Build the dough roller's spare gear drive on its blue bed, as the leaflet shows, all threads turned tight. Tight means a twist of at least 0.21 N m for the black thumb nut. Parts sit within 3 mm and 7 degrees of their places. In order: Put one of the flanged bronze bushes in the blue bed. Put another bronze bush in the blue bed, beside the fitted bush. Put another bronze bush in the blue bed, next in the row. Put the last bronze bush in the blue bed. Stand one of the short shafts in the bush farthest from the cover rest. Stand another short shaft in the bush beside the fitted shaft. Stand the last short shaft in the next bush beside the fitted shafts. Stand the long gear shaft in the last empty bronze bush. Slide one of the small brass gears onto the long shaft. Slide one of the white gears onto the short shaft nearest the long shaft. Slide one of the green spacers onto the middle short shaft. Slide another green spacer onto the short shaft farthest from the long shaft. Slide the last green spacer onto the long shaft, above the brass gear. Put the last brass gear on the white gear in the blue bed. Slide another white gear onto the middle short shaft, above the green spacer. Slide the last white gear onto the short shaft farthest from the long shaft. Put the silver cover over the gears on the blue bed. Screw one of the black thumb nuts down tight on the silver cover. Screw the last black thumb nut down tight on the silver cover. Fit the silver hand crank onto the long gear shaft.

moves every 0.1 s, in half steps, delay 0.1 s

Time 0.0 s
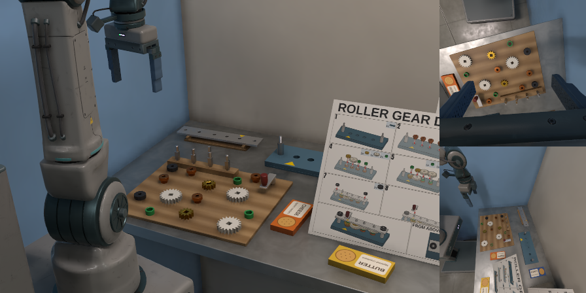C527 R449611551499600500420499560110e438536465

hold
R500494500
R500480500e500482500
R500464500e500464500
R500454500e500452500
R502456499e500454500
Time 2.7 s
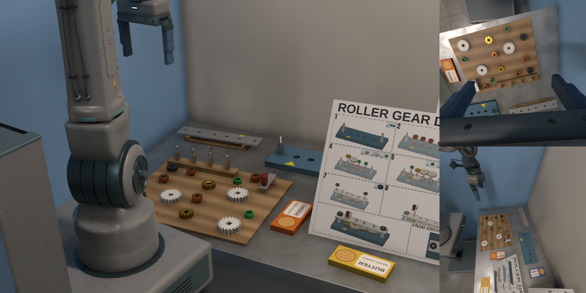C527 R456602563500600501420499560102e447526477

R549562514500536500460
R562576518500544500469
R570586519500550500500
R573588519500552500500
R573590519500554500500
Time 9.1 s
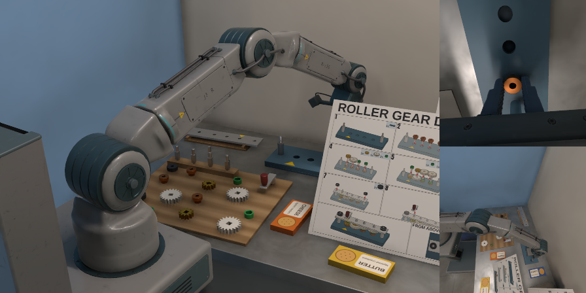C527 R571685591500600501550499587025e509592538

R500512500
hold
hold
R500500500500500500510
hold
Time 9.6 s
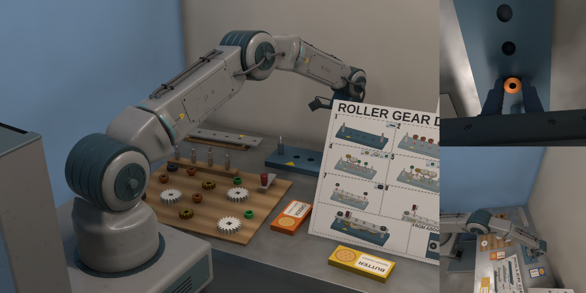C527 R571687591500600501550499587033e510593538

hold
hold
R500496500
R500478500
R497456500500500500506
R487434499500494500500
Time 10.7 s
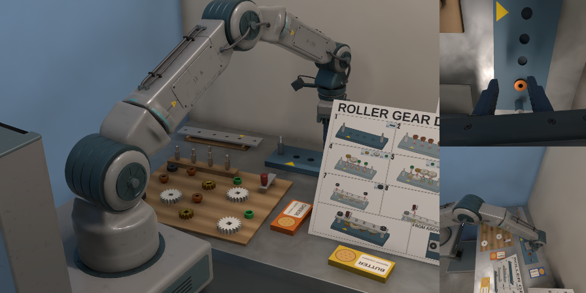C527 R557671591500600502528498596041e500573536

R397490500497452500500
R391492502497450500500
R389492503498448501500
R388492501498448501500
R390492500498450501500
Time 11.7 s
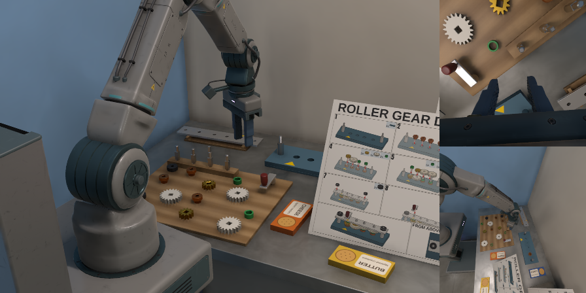C527 R501667592501600501443500582041e476551529

R395494501498452501500
R400496500500454500500
R404506500500456500500
R411518502498460501500
R440546501498472501500
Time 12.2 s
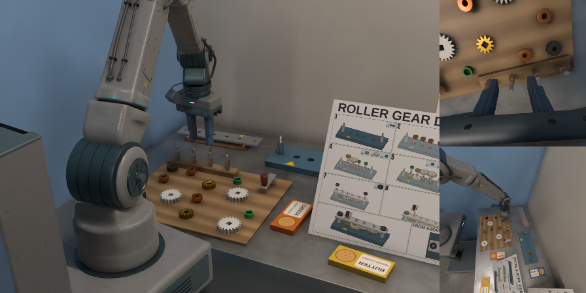C527 R476667592500600501415500553041e468547529

R473570500
R494570499
R500550500
R500524500
hold
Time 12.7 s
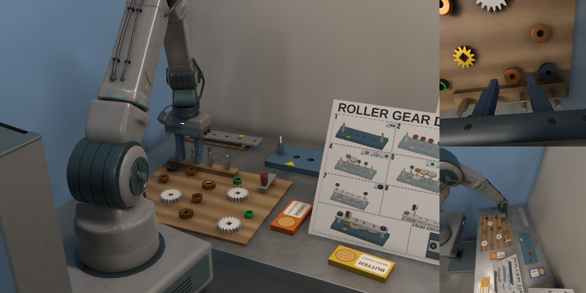C527 R472681592500600500413500549041e468554537

hold
R500500500
hold
R500508500
R502518499
R502526499
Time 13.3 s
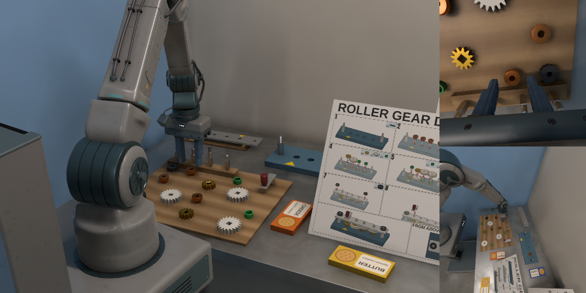C527 R472682592500600500413500549041e468555538

R500528497
R500520500
R500510500
hold
hold
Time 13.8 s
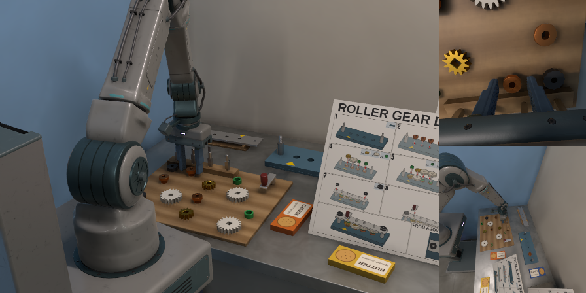C527 R472687592500600500413500549041e468557540

R500500497500500500473
hold
hold
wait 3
R500478500
R501454502
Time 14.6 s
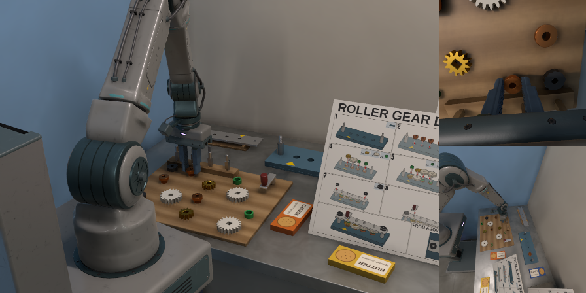C527 R472687591500600500413500549025e468556539

R501424502
R503406500
R513404501500506500500
R532418500500516500500
R561452503500530500500
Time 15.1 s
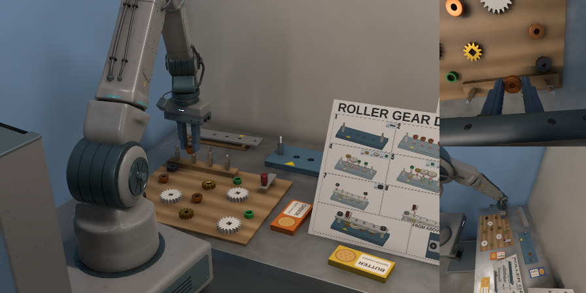C527 R474666592500600501414500551025e467546528

R583482507500542500500
R595506506500548500500
R599516505500550500500
R604520505500554500500
R608522507500556500500
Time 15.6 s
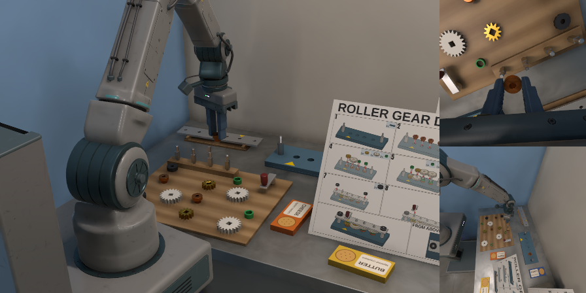C527 R496664593500600500439500579025e474550530

R611522507502556499500
R609522506502556499500
R609522506502556499500
R611522507500556500500e553550519
R612522506500556500500
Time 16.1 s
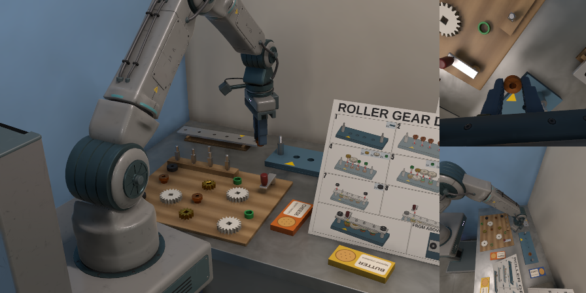C527 R523670595500600500485500599025e486561536

R609522506502556499500
R604522505502554499500
R598522506502550499500
R592526506500546500500
R582532505500542500500
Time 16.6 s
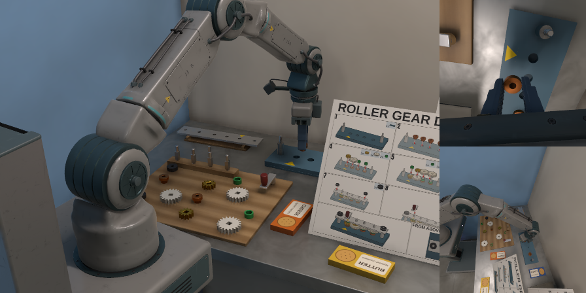C527 R550675596500600501531499595025e498578540

R557536504502530499500
R528534502502516499500
R510522500
hold
hold
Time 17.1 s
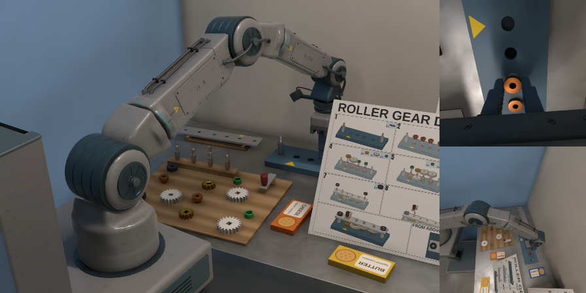C527 R560683597500600501548499588025e503587541

hold
R499504498
R499508498
R499512498
R500512500
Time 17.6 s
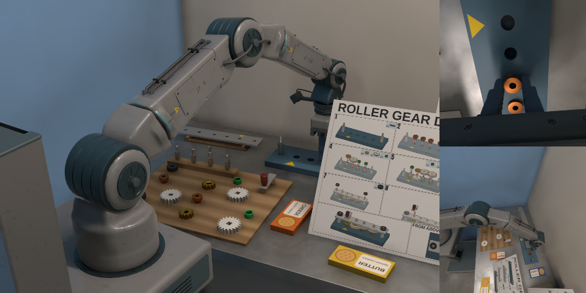C527 R560684597500600501548499588025e503588542

R500514500
R500516500
R500510500
hold
hold
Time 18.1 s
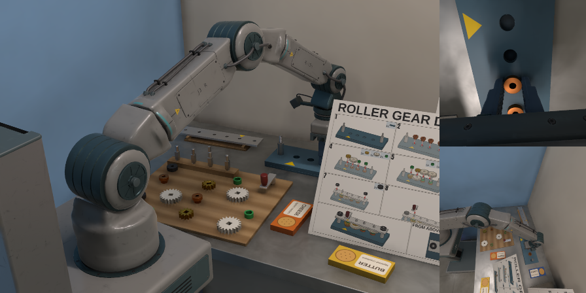C527 R560687597500600501548499588025e504589542

R499500498499500498510
R500500500499500498509
hold
R500500500
R499488498
R497464500501500502500
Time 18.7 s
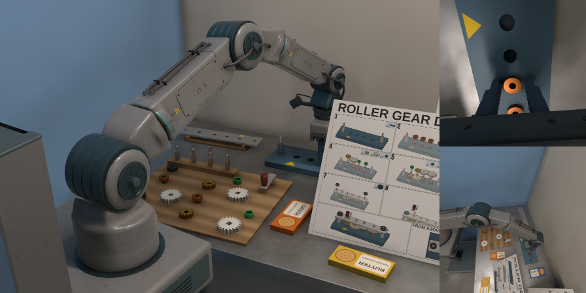C527 R560687597500600500548500588034e503589542

R489442495501500502506
R474432487
R449440477
R427460466
R413480457
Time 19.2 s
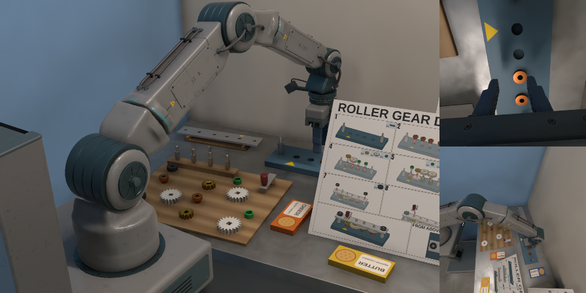C527 R553674594500600501548499588040e496572538

R404492455
R400496453
R396496451
R394496450
R392498449
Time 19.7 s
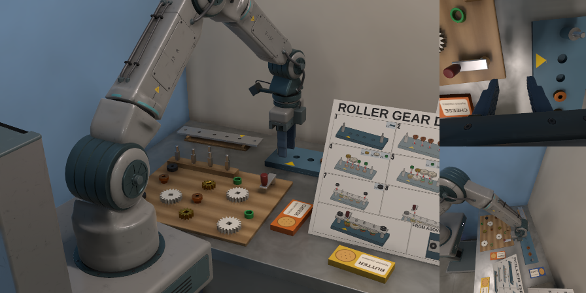C527 R528672582500600501548499588040e481555532

R392498449
R392498449
R392496449
R394498450
R398498453
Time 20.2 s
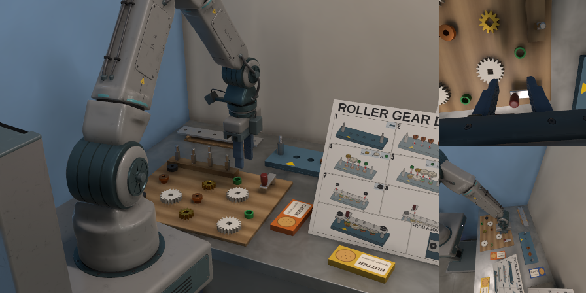C527 R501671569500600501548499588040e467543524

R403502454
R414512458
R426530464
R445544475
R472548488
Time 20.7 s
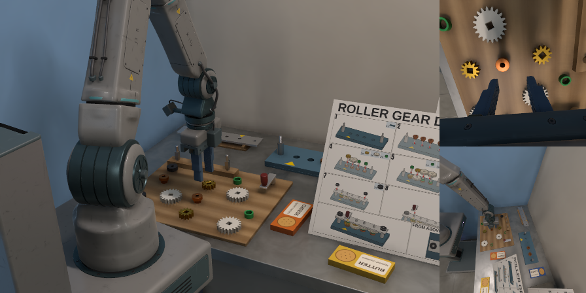C527 R479675558500600501548499587040e458540522

R493536497
R503518500
hold
hold
R500512500
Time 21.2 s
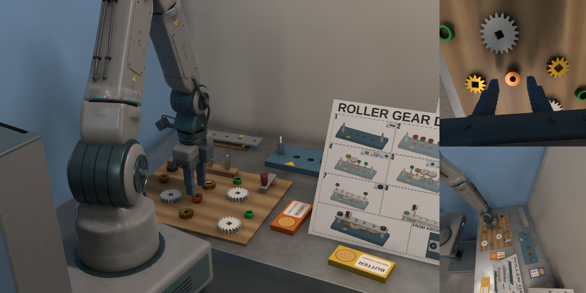C527 R477681557500600500548500587040e460543525

R502524499
R502530499
R502524499
R500514500
R500504500
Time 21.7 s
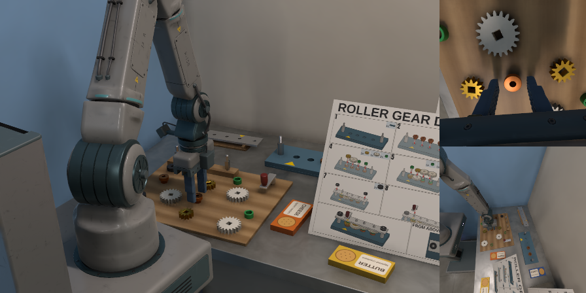C527 R477687557500600500548500588040e462546530

hold
R500500500499500498474
R500500500
hold
hold
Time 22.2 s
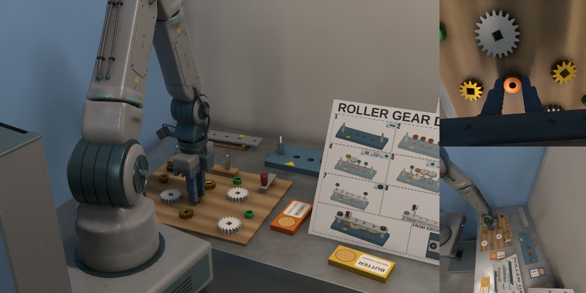C527 R477687557500600500548500588025e461546530

hold
hold
R500480500
R504458502
R520442511e494470457
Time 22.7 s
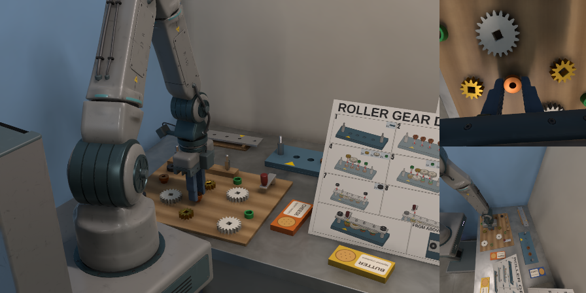C527 R478683557500600500548500587025e460544527

R538444522
R562460535
R575478543
R582492547
R585496550
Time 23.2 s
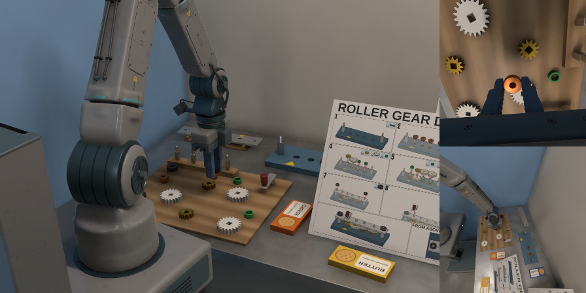C527 R492674566500600500548500588025e465543525

R589498552
R592500557
R595502558
R595500558
R595500555
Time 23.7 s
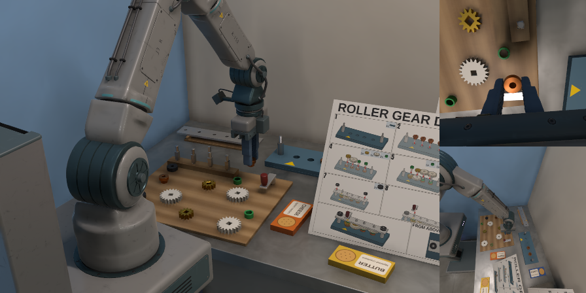C527 R516674580500600500548500588025e476553532

R595500555
R594500556
R593500554
R589502552
R581506548
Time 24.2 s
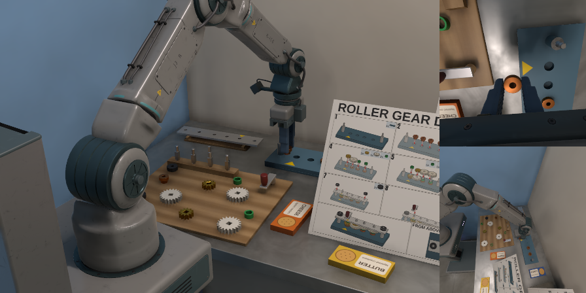C527 R539674594500600500548500588025e489568540

R573520544
R563532536502500499500
R538540522
R514538510
R498524501
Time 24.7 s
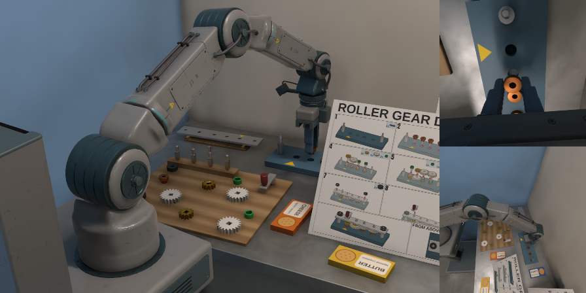C527 R552682602500600500548500588025e498584544

hold
hold
hold
R500504500
R500508500
R500512500
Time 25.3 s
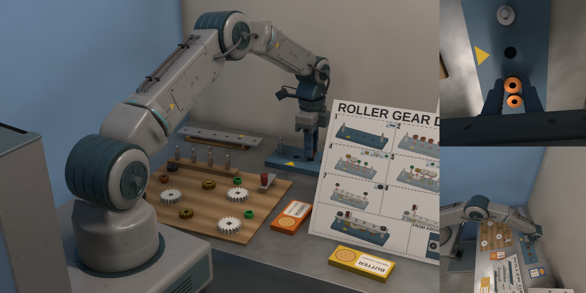C527 R552684602500600500548499588025e498585545

R500512500
R500514500
R500514500
R500510500
hold
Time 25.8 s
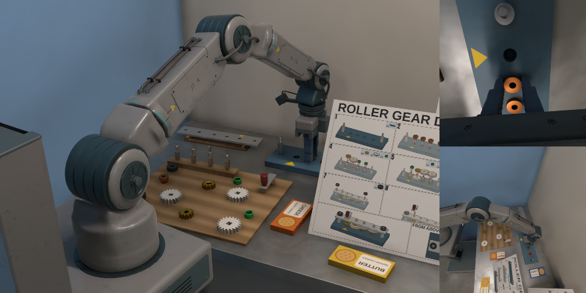C527 R552687602500600501548499588025e498587545

hold
R499500498
hold
hold
R500500500500500500510
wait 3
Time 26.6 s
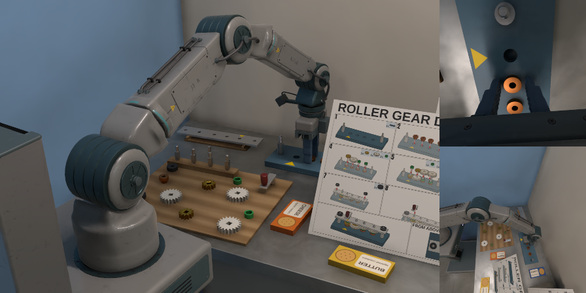C527 R551687602500600501548499588035e498587545

R500488500
R500468500
R497442500500500500506
R490422497
R468424493
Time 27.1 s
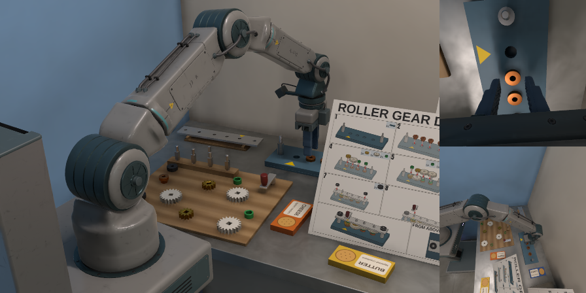C527 R551677602500600501548499588041e496581543

R440444488
R418468485
R407482483
R403488481
R397492480
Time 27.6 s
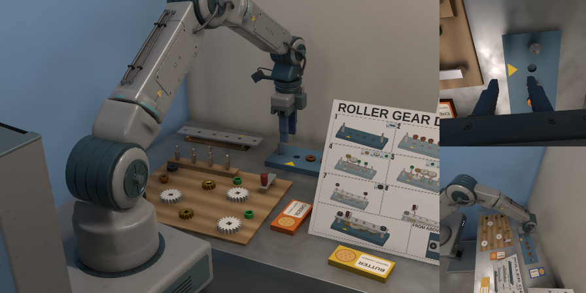C527 R531668598500600501548499588041e483564540

R392492479
R389492478e445450478
R389492478
R389494478
R387494480
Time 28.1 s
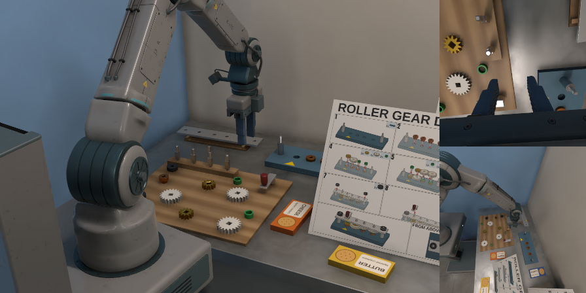C527 R503667592501600501548499588041e468552534

R387494480
R389492478
R390492480
R391494482
R396496481
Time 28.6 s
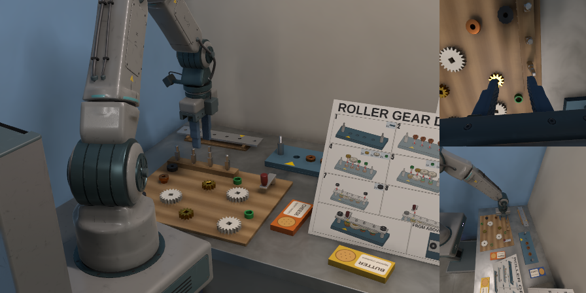C527 R475665587500600500548499588041e454544529

R403502481
R408510482
R428536485
R458564493
R486576498
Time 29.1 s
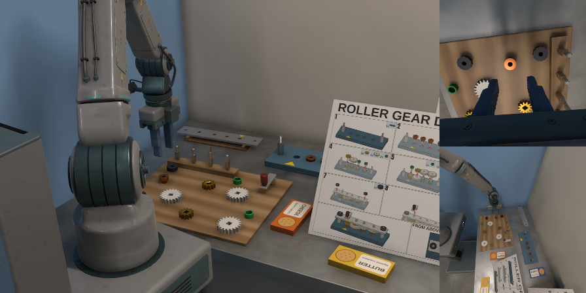C527 R455671583501600500548500588041e444544529

R498564501
R502538499
R502516499
hold
hold
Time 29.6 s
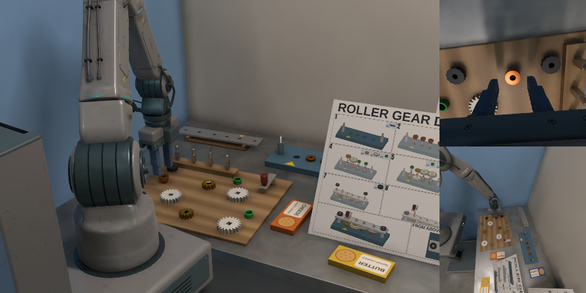C527 R455681583500600500548500588041e445549535

hold
R500512500
R500526500
R500534500
R502530499
R502516499
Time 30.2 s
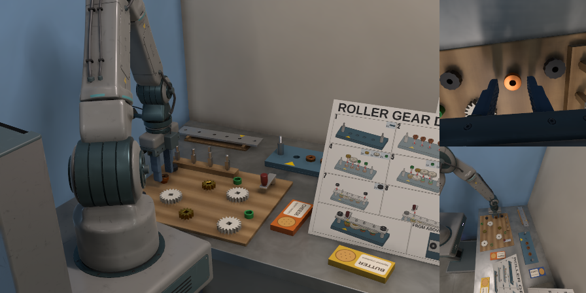C527 R455686583500600500548500588041e445552539

hold
hold
R500500500500500500473
hold
hold
hold
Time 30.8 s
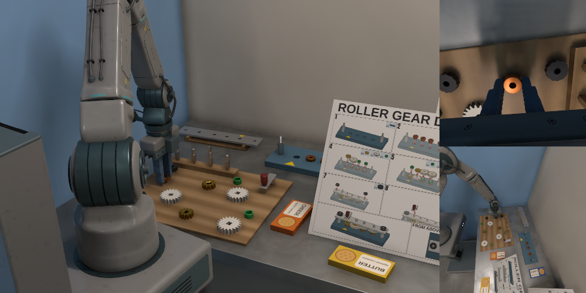C527 R455687583500600500548500588025e446553539

hold
hold
R500478500
R500452500
R500420500
R504404499
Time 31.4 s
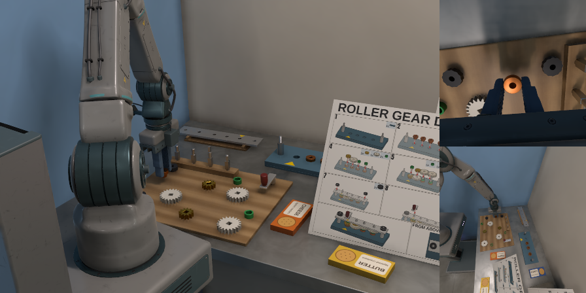C527 R455679583500600500548500588025e445548534

R532412507
R560436516
R585464523
R596480525
R603490525
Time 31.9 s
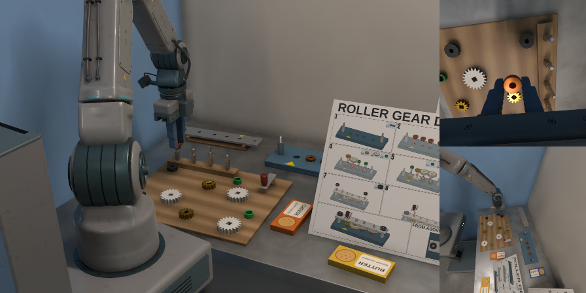C527 R470664587500600500548500588025e451543528

R606494528
R610496530
R612494530e563528519
R614494529e566532520
R617494530503500500500e561536520
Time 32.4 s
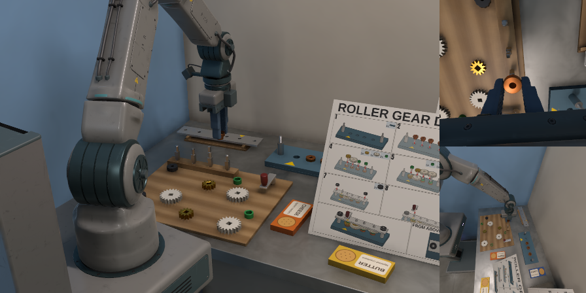C527 R498662595500600500548500588025e465550533

R614494529e558540523
R614494529e561544523
R611496529
R609498528
R603502527
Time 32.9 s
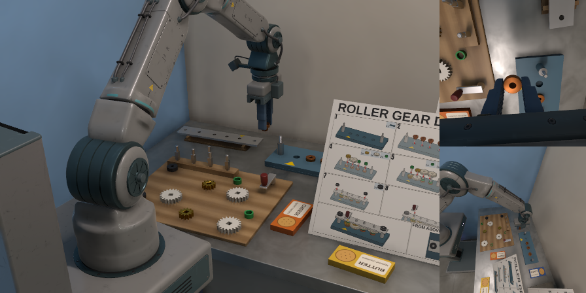C527 R527661602499600501548499588025e481562539

R593508524
R572534518
R545558512
R519576506
R505580504
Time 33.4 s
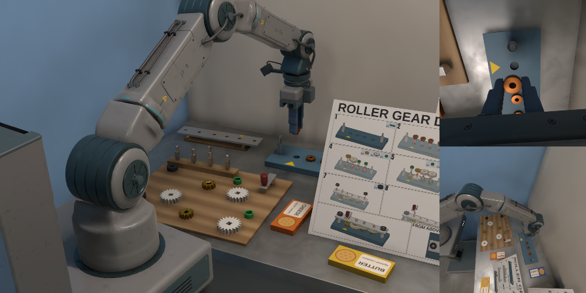C527 R543671606499600501548499588025e491577544

R500570500
R500552500
R500526500
hold
hold
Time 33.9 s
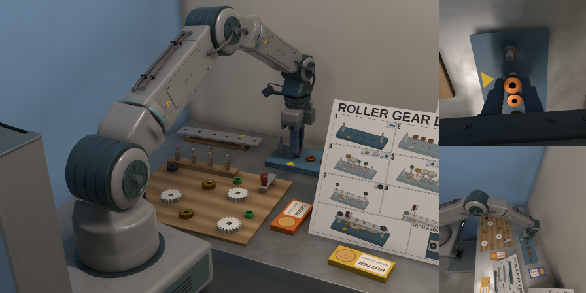C527 R543682607500600501548499588025e493583546

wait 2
R500506500
R500510500
R500514500
R500512500
R500516500
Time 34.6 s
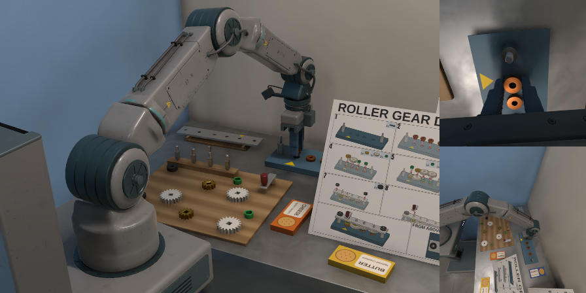C527 R543685607500600501548499588025e493584547

R500516500
R498514501
hold
hold
R498500501500500503510
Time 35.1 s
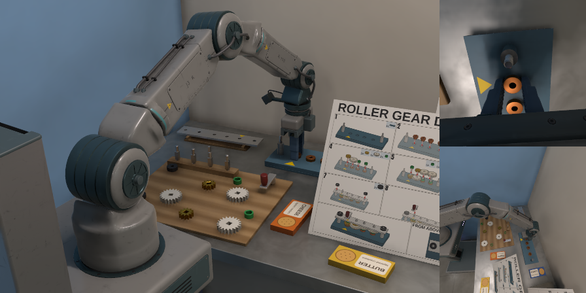C527 R543687607500600501548499588025e493585547

hold
hold
hold
R502496499
R502480499
R502458499500500497500
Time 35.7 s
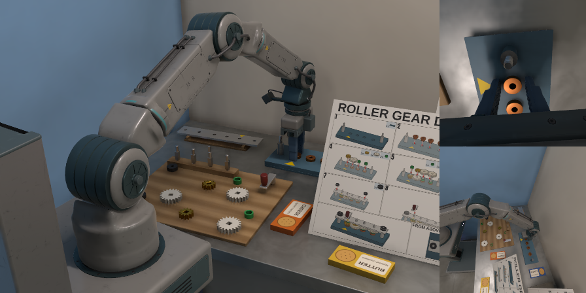C527 R542687607499600501548500588035e494585547

R500428497
R495412496
R475420489
R446444479498500501489
R424468473498498501500
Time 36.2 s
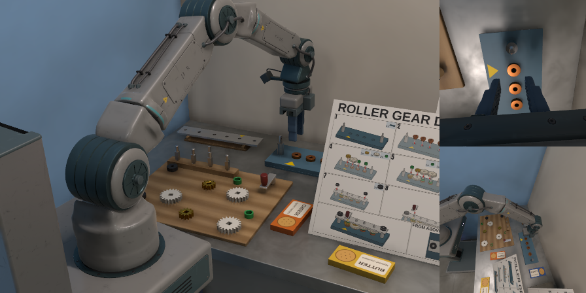C527 R539670605500600501548499588035e488571543

R412482469
R405494467500498500500
R402498466500498500500
R404500465
R407502466498498501500
